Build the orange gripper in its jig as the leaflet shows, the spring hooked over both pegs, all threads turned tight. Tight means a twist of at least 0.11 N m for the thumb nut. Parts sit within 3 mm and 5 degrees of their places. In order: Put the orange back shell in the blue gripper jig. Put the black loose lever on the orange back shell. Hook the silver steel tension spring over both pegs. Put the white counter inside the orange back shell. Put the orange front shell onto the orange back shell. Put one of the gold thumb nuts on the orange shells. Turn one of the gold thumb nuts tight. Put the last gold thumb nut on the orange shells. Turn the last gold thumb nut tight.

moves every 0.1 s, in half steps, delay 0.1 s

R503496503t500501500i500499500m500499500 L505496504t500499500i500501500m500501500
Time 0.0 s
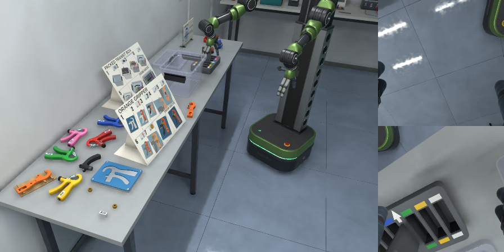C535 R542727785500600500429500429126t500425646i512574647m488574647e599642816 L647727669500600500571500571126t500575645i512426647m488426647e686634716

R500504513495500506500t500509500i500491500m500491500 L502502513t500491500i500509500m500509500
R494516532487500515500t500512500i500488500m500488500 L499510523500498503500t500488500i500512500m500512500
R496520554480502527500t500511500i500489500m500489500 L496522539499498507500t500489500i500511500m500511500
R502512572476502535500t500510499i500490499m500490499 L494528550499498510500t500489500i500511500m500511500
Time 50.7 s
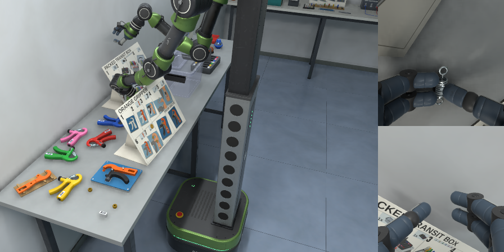C535 R404658682425545548500428569024t500479646i512520647m488520647e517670668 L431759645508600502598492521004t500511628i512489630m488489630e468661594

L477438486499496498500t500495498i500505497m500506497
L447422473499490498500
L418418457499482498500
L400426446500478500500
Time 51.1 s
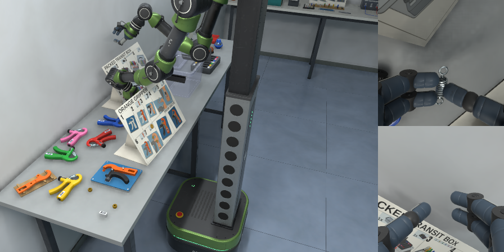C535 R404658682425545548500428569024t500479646i512520647m488520647e517670668 L423747641508600502596492526004t500511628i512489630m488489630e468662589

L388446438500474500500
L381466432500472500500
L382484430500470500500
L389494431500470500500
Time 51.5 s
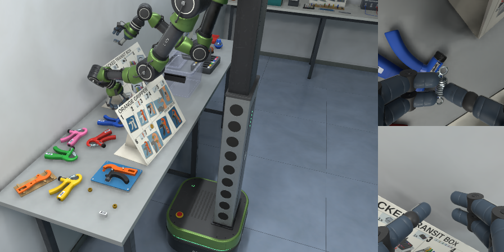C535 R404658682425545548500428569024t500479646i512520647m488520647e517670668 L402740630508600504591491541004t500511628i512489630m488489630e456657586

L413500440499476503500
L437500456499482503500
L469500474
L486496489499496503500
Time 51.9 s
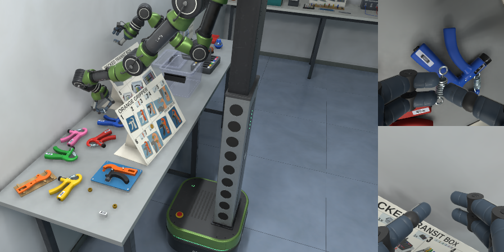C535 R404658682425545548500428569024t500479646i512520647m488520647e517670668 L389740621507600505585491552004t500511628i512489630m488489630e445649584

hold
hold
L504498500
hold
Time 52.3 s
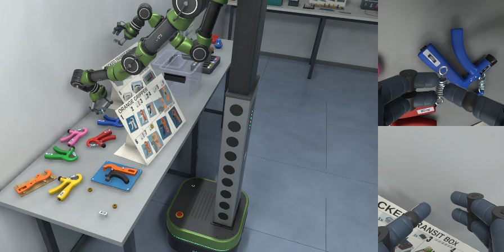C535 R404658682425545548500428569024t500479646i512520647m488520647e517670668 L389740620507600504585492553004t500511628i512489630m488489630e445649584

B499505500
B497513500
B494523500
B491531501
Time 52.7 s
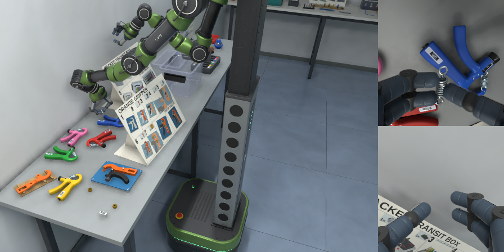C535 R403659679425546548500428569024t500479646i512520647m488520647e516670663 L388740617506600504585493552004t500511628i512489630m488489630e445650579

B489540501
Lt500495499i500506497m500506496 B488547501
B486554501
B484558501
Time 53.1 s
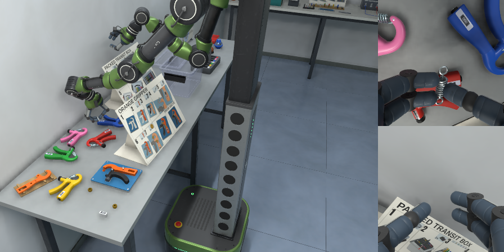C535 R402658657425545547500428569024t500479646i512520647m488520647e515670643 L387740595506600504585492553005t500511629i512490630m488489630e443650559

B483562501
B483564501
B483565501
B483565501
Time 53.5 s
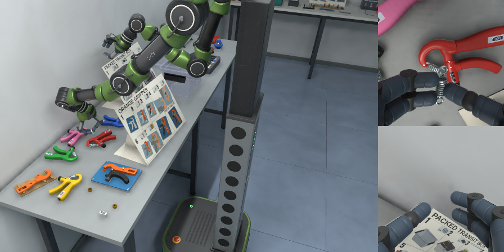C535 R400658629424545547500428569024t500479646i512520647m488520647e513670616 L385740567506600504584492553005t500511630i512490630m488489630e442650531

B483563501
B484560501
B485555501
B487549501
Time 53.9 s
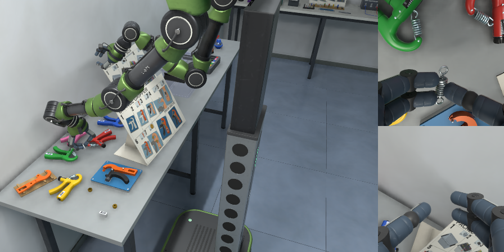C535 R397658601424545547499427569024t500479646i512520647m488520647e511670589 L383740539507600505584492553005t500511630i512490630m488489630e440649504

B489542501
B491534501
B493526500
B496517500
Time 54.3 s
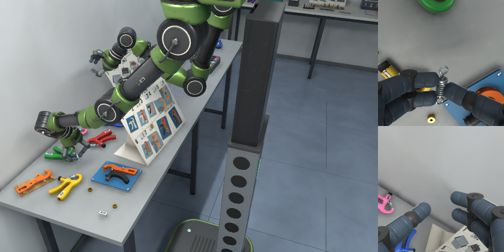C535 R396658585424545547499427569024t500479646i512520647m488520647e510670574 L382740524507600505584492553005t500511630i512490630m488489630e439649488

hold
hold
hold
hold
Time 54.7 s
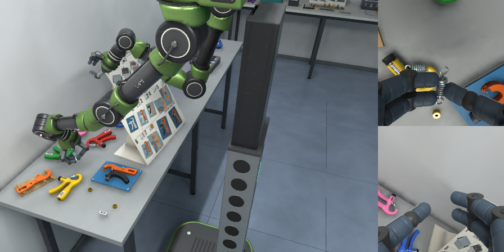C535 R396658584424545547499428569024t500479646i512520647m488520647e509670572 L382740523507600504584492553005t500511630i512490630m488489630e438649487

hold
hold
hold
hold
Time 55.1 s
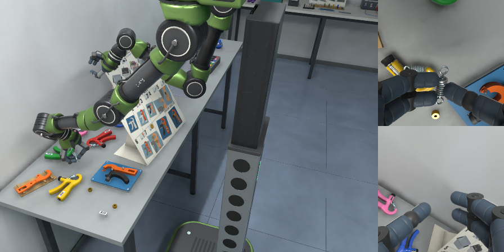C535 R396658584424545547499427569024t500479646i512520647m488520647e509670572 L382740522506600504584492553005t500511630i512490630m488489630e439650486

hold
hold
hold
hold
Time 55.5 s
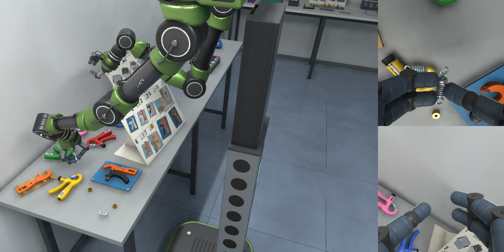C535 R396658584424545547499428569024t500479646i512520647m488520647e509670572 L382740522507600504584492553005t500511630i512490630m488489630e439649486

L523496497501502497500
L544498496503504492500
L579506497505506487500
L602518495509508485500
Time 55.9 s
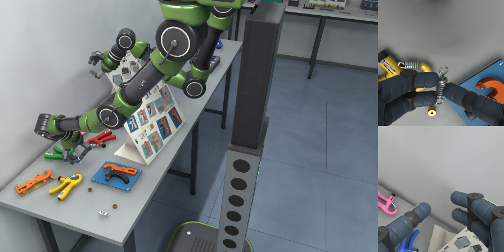C535 R396658584424545547499428569024t500479646i512520647m488520647e509670572 L388740522510599506585488552005t500511630i512490630m488489630e444654485

L615538494511508485500
L611554494509506485500
L589554495506504489500
L563542495505504491500
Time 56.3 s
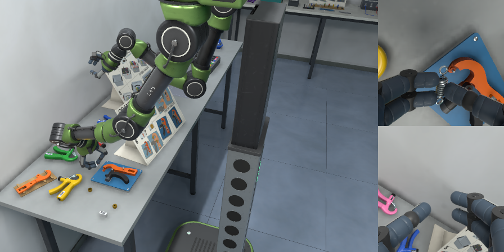C535 R396658584424545547499428569024t500479646i512520647m488520647e509670572 L407748521519598510585478547005t500511630i512490630m488489630e456662482

L535524496
hold
hold
hold
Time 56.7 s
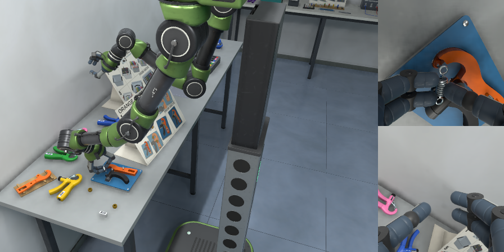C535 R396658584424545547499428569024t500479646i512520647m488520647e509670572 L411752521521597511585476546005t500511630i512490630m488489630e458663481

L504502498503496501500
L503508497503494501500
L503512497503494503500
L503512497503496503500
L504512498
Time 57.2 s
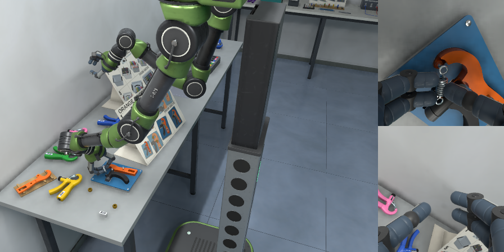C535 R396658584424545547499428569024t500479646i512520647m488520647e509670572 L411753521520597514584476548005t500511630i512490630m488489630e458663480

L504512498
L502510499
L502510499
hold
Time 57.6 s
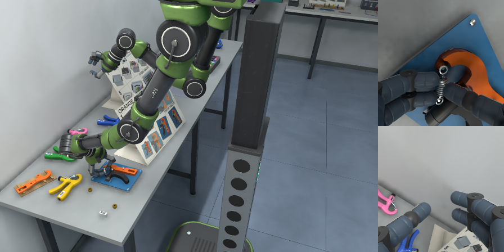C535 R396658584424545547499428569024t500479646i512520647m488520647e509670572 L411756520519597515584476548005t500511630i512490630m488489630e457663481

hold
hold
Lt500496497i500504497m500505497
Lt500499499i500501499m500502499
Lt500501500i500499500m500499500
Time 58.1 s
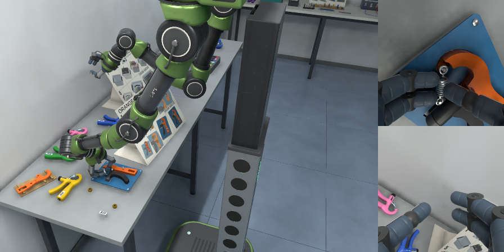C535 R396658584424545547499428569024t500479646i512520647m488520647e509670572 L411756520519597514584476548005t500511629i512490630m488489630e457663481

Lt500502500i500498500m500498500
Lt500503500i500496500m500496500
Lt500504500i500495500m500495500
Lt500504500i500497500m500497500
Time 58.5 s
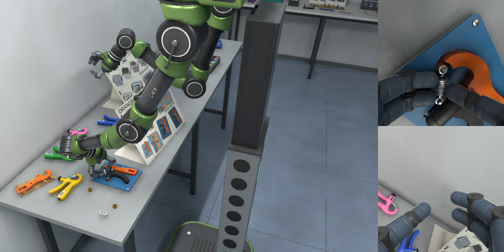C535 R396658584424545547499428569024t500479646i512520647m488520647e509670572 L411756520519597514584476548010t500514630i512487630m488487630e457663481

Li500498500
Lm500499501
hold
L503496501
L503492501
L503486501
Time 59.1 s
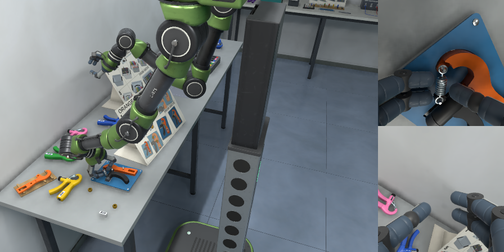C535 R396658584424545547499428569024t500479646i512520647m488520647e509670572 L411756520519597515584476548016t500517630i512484630m488484631e457663481

L502472499
L502458499
L502446499
L502444499
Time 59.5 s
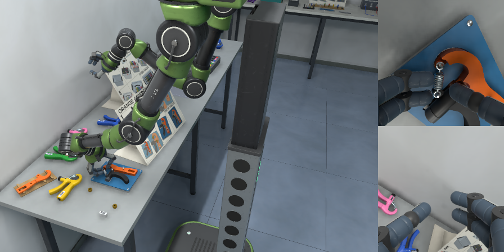C535 R396658584424545547499428569024t500479646i512520647m488520647e509670572 L411751520519597515584476548016t500517630i512484630m488484631e461665479

L502452499
L503464501
L503478501
hold
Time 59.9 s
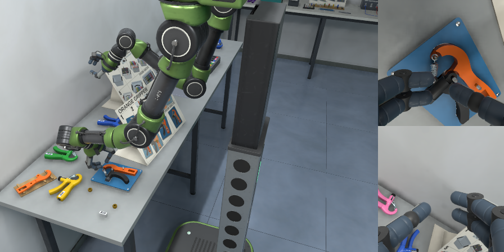C535 R396658584424545547499428569024t500479646i512520647m488520647e509670572 L411743520519597515584476548016t500517630i512484630m488484631e464666478

hold
hold
R507506482497502497500 L499490483498484501500
R511518459491506493500 L497480462494466502500
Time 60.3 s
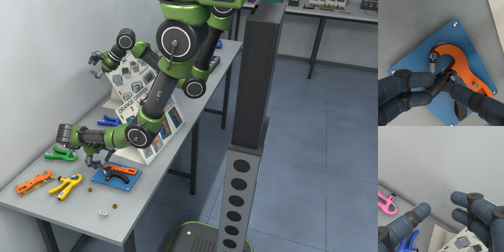C535 R396659583425546547499428569024t500479646i512520647m488520647e509670572 L411742520519597515583476550016t500517630i512484630m488484631e465666478

R515534424483512490500 L494464431491444504500
R521544396478516485500 L492452405486430504500
R524552377472518481500 L490442385486420502500
R525556370472518479500 L491438376485418500500
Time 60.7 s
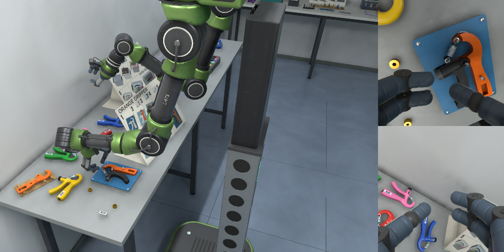C535 R399666567433557547500437577024t500479646i512520647m488520647e509669568 L409735505511598514558482579016t500517630i512484630m488484631e477670471

R526560367471520478500 L491436371486420497500
R527560369471520478500 L491436371486422497500
R527560369471522478500 L492434373488422497500
R527560369471522478500 L493432372488422498500
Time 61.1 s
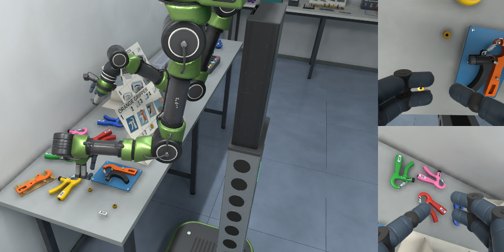C535 R404677544448573544503451587024t500479646i512520647m488520647e505668562 L407724482507599511513489598016t500517630i512484630m488484631e487672467

R529558368471522478500 L495430372488422498500
R529558368471522478500 L498430373487422499500
R529558370471522478500 L498430373487422501500
R529558370472522479500 L497432375487422501500
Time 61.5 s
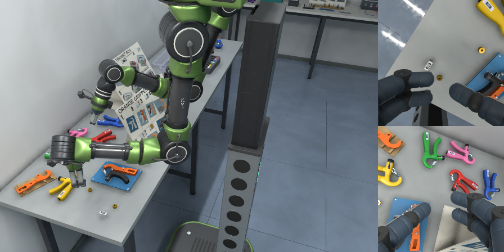C535 R409688520464586536510465593024t500479646i512520647m488520647e501666555 L406711460504600507466495594016t500517630i512484630m488484631e491672466

R529556375474522479500 L498434377488424503500
R527552380476520480500 L496438384488428503500
R524542403480518483500 L499448405490442502500
R520532429484512487500 L499462431492456501500
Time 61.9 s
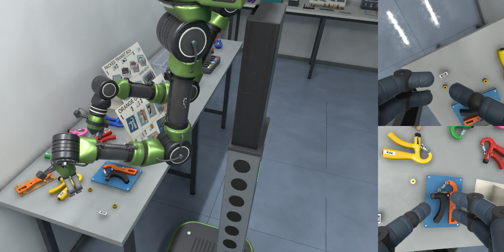C535 R414698498480594528519476595024t500479646i512520647m488520647e497662548 L406701439500600502430499571016t500517630i512484630m488484631e490672464

R512518462 L499476461
R506508484495502498500
L502496499498498501500
L503498501
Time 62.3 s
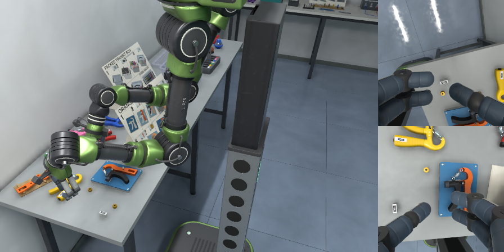C535 R415701493484596524521479596024t500479646i512520647m488520647e497662546 L405698434500600500422500563016t500517630i512484630m488484631e489672463

hold
hold
hold
R503500503 L503502501
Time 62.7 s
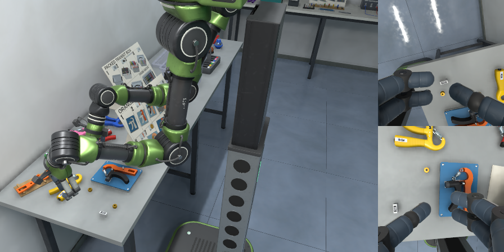C535 R415701493484596524521480596024t500479646i512520647m488520647e497662546 L405698434500600500422500563016t500517630i512484630m488484631e489672463

R503510503e500512500 L503512503e499514498
R503526503e498528501 L503526503e497530499
R503544501e497544499 L503544503e497544499
R503556501e500550500 L503556501e500550500
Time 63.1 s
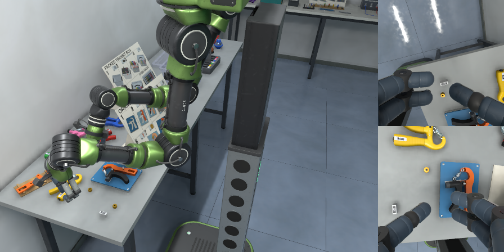C535 R415705493484596524521480596024t500479646i512520647m488520647e497666546 L405702434500600500422500563016t500517630i512484630m488484631e490676463

R503562501e500552500 L503562501e503552501
R503558501e500552500 L503556501e500552500
R503552501e500552500 L503550501e497552499
R503550501e497552499 L503550501e497552499
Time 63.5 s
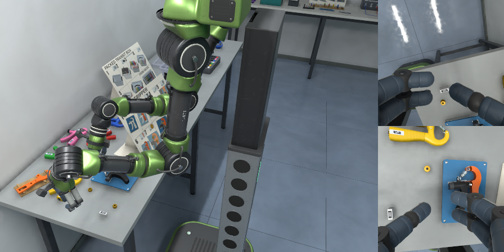C535 R415716493484596524521479596024t500479646i512520647m488520647e497675547 L405713434500600500422500563016t500517630i512484630m488484631e490686463

R503548501e497552499 L503548501e497552499
R503550501e497552499 L503550501e497552499
R503550501e497552499 L503550501e497552499
R503550501e498552501 L503550501e497552499
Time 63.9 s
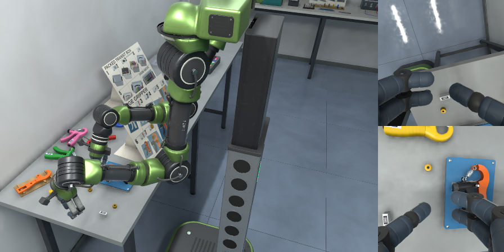C535 R415725493484596524521480596024t500479646i512520647m488520647e497684546 L405722434500600500422500563016t500517630i512484630m488484631e490695463

R503548501e497552499 L503546501e497552499
R503538501e497550499 L503538501e495552498
R503522501e497534499 L503522501e495536498
hold
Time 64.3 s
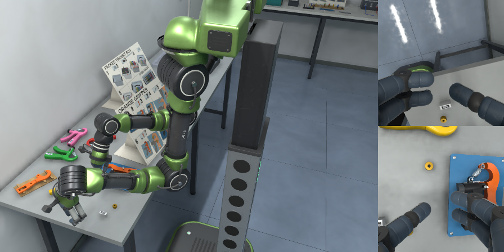C535 R415732493484596524521480596024t500479646i512520647m488520647e497693546 L405730434500600500422500563016t500517630i512484630m488484631e490704463

hold
R503500503
hold
hold
hold
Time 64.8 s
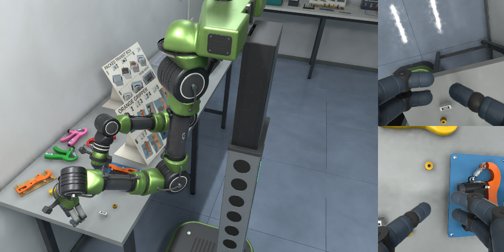C535 R415732494484596524521480596024t500479646i512520647m488520647e497693546 L405730434500600500422500563016t500517630i512484630m488484631e489704463

Lt500503503i500497503m500497503
Lt500516513i500484513m500484513
Lt500538518i500462518m500463518
Lt500550513i500449513m500449513
Li500461505m500461505
